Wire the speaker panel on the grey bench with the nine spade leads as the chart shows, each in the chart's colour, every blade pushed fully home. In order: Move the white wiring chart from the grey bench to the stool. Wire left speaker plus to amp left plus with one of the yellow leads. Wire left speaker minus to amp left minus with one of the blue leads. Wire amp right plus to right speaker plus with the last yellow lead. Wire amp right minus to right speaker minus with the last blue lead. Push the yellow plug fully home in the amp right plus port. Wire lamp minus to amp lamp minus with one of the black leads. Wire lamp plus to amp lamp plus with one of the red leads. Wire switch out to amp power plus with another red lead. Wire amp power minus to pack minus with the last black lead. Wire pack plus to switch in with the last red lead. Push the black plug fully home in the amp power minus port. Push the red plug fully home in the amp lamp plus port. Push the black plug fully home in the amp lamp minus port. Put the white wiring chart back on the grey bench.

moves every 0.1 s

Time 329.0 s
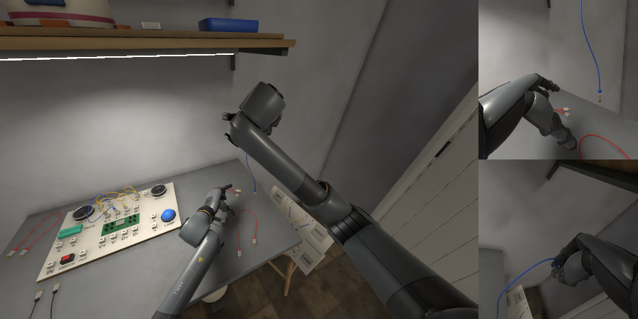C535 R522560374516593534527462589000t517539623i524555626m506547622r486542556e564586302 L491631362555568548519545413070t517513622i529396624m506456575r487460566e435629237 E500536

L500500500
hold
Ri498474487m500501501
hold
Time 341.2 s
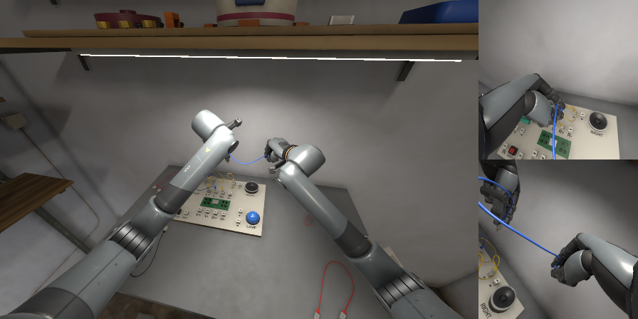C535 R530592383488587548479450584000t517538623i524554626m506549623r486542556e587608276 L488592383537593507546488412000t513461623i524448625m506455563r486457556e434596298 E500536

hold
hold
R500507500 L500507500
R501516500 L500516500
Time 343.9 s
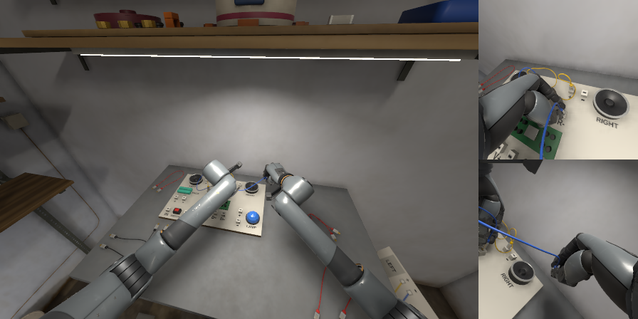C535 R531621382488587548480450584000t517538623i524554626m506549622r486542556e583617263 L488636382539592506551483416000t512461623i524448625m506455563r486457556e433610285 E500536

L500503500
hold
hold
hold
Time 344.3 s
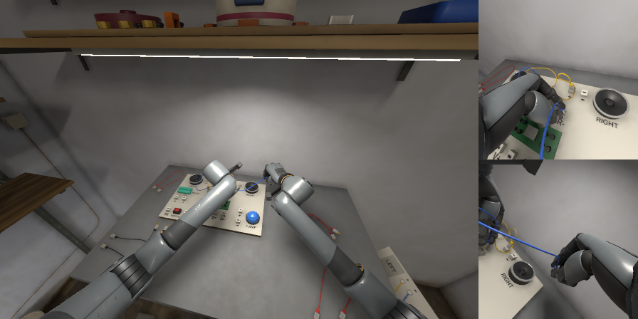C535 R531621382488587548480450584000t517538623i524554626m506549622r486542556e583617264 L488637383539592506551484416000t512461623i524448625m506455563r486457556e433610285 E500536

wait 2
L500503500
L500505500500499500500
L499507500
L499509500
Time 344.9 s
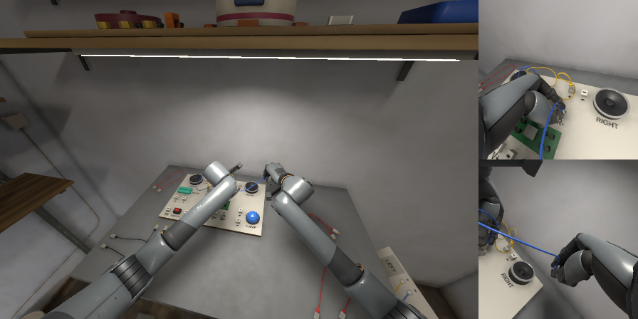C535 R531621383488587549480450584000t517538623i524554626m506549622r486542556e583617264 L488637383539592506552484416000t512462623i524449625m506455563r486457556e433610285 E500536

L499510500
L499512500499499499500
L499513500
L500514500
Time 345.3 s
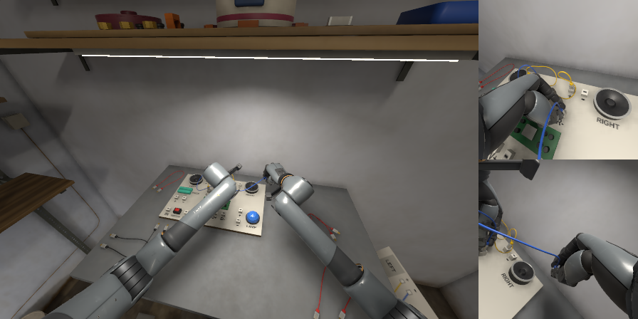C535 R531621383488587549480450584000t517538623i524554626m506549622r486542556e583617264 L488638383540592507552484416000t512462623i524449624m506455563r486457556e433611285 E500536

L500515499
L500516499
L500502502500500500500
L500501501498500500500
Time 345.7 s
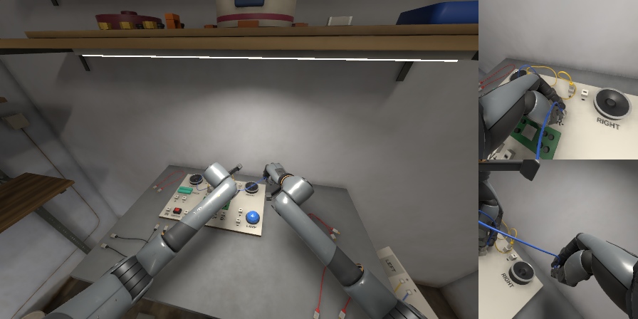C535 R531621383488587549480450584000t517538623i524554626m506549622r486542556e583617264 L488638383539592508552485416000t512461623i524449625m506455562r486457556e433611284 E500536

hold
hold
hold
hold
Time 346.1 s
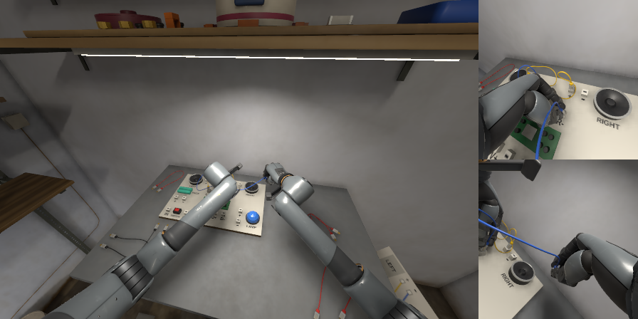C535 R531621383488587549480450584000t517538623i524554626m506549622r486542556e583617264 L488638383539592506553484416000t512461623i524449625m506455563r486457556e434611285 E500536

hold
hold
L499502499
L498502499499499499500t506488496i499512494m500500503r500501502
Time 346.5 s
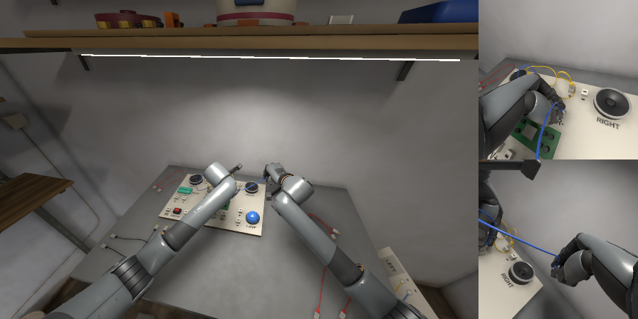C535 R531621382488587549480450584000t517538623i524554626m506549622r486542556e583617264 L488638383539592506553483417000t512461623i524449625m506455563r486457556e433611284 E500536

R501500501 L495499499t505499499i500499498m500501507r500501505
R502497501499502501500 L491495500t505509501i501488500m500500508r500502509
R506490502497505503500 L484488500t505511501i501487500m500500507r500501507
R510484503495508505500 L477480500t503511501i501488501m500499508r500501505
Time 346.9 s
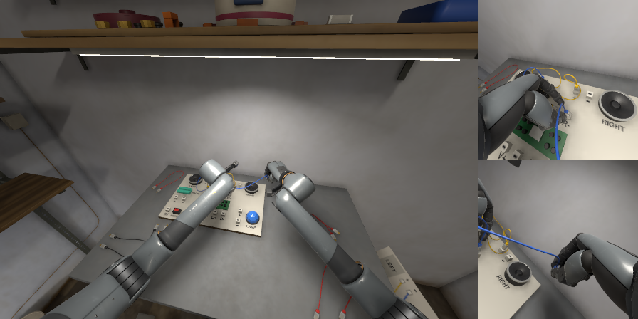C535 R533620383488587547484451586000t517538623i524554626m506549622r486542556e582616264 L485636382539592506553483417004t516468623i525439624m506456570r487459564e431611284 E500536

R510479505493512507500 L475471500501501500500t501505501i501495501m500499508r500501503
R506477508491517509500 L476463501502502501500t500501500m500500503
R496481511490519510500 L482457503503505502500i500501500
R486486514489520511500 L488455505506509503500e486486510
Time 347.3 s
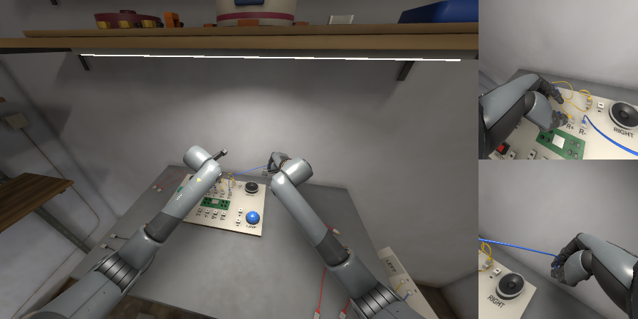C535 R534610387485591538514464592000t517538623i524554626m506549622r486542556e575616272 L475618383538592508549487414011t517473624i525434625m506456576r487460567e426608285 E500536

R476492515488521511500 L489460508509513505500m500500499
R470498515489521511500e466484531 L486467510512517507500
R469504514489520510500e477480530 L483476513514519508500
R473511513489519510500e484478527 L480485515515520508500
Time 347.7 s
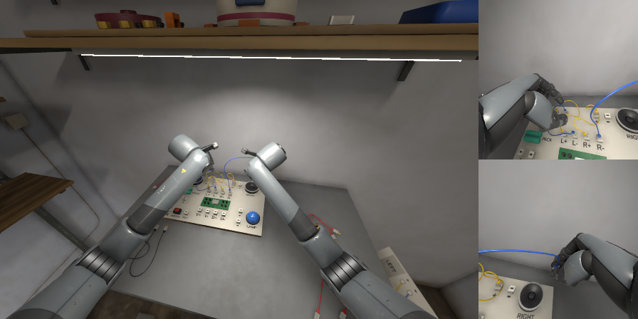C535 R522611393479594527546485587000t517538623i524554626m506549622r486542556e562609285 L469606388531594516525508404011t517473624i525434625m506456575r487460567e418603287 E500536

R477522511490518510500t506522491m500500501e488481521 L477492517515520508500
R480531509491517509500e491485515 L474497519515520508500
R477538506493513507500e493487513 L473502520515520508500
R473539504495509505500e494487511 L474505519515520508500
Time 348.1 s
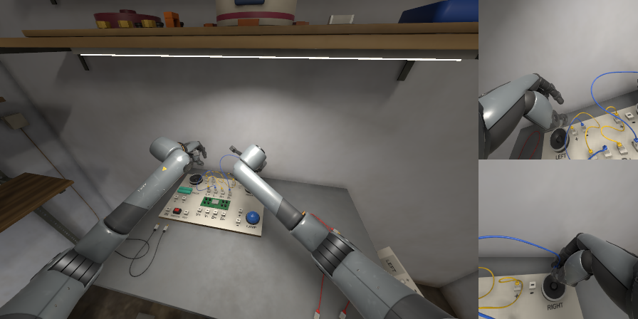C535 R512625396473594521566502575000t517538623i524554626m506549623r486542556e557602293 L458605397526592528493531405011t517473624i525434625m506456575r487460567e408600284 E500536

R473534502497506504500e494487510 L479513517515520508500
R476526501499503502500e494489509 L487523514514519508500
R483517500500501501500e494494505 L502530511513517507500
R489509500e494498502 L514532508511514505500
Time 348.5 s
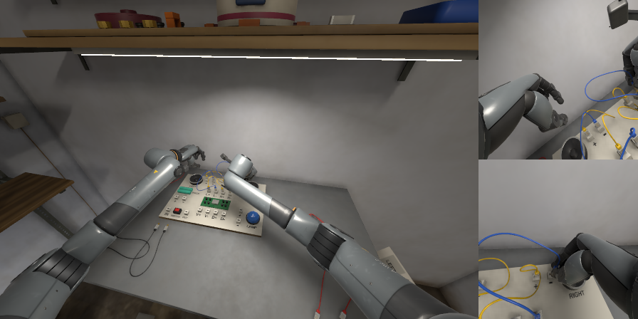C535 R503635397472594520569505572000t517538623i524554626m506549623r486542556e554598296 L455615403525588539464546419011t517473624i525434625m506456575r487460567e403597282 E500536

R495504499 L519528504508510504500
L517519502505507503500
L510509501
L503503500
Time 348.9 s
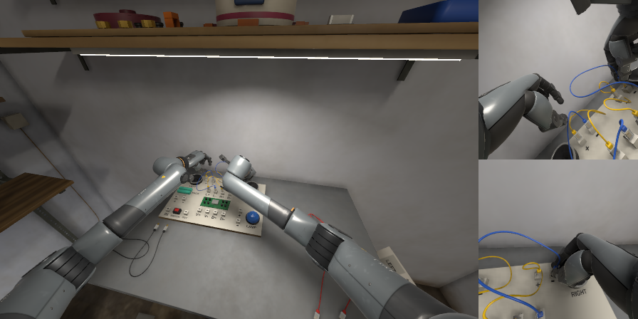C535 R502636397472594520569505572000t517538623i524554626m506549623r486542556e553598296 L460621405526587542456550425011t517473624i525434625m506456575r487460567e405598283 E500536

hold
hold
hold
R501501501500498498500
R501502502500496495500
